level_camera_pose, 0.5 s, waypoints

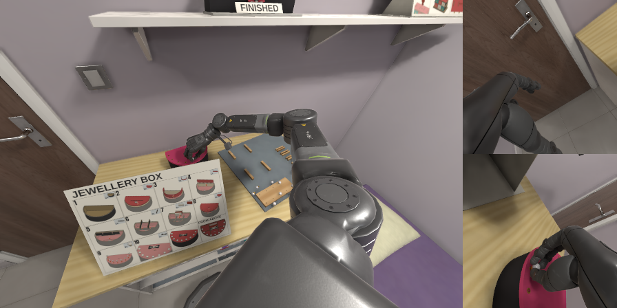R -168 529 511, -31 94 12, -82 -21 -53, 3, tips 15 39 124, 24 56 125, 6 58 125, -10 43 56, -22 41 51. L -735 346 82, 1 100 -1, 35 -1 -94, 96, tips 15 13 123, 23 -104 125, 6 -106 126, -10 -40 66, -21 -39 59. Base. Head -47 43. Camera 627, 1 70 71, 100 -2 0
R458632378469594512418479447003t500500500i500500500m500500500r500500500l500500500 L316587271501600499535499406096t500500500i500500500m500500500r500500500l500500500 B500500500 E500500

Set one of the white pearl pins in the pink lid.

R458633378469594512418479447011t500495500i500505500m500504500l500500501 Li500498500
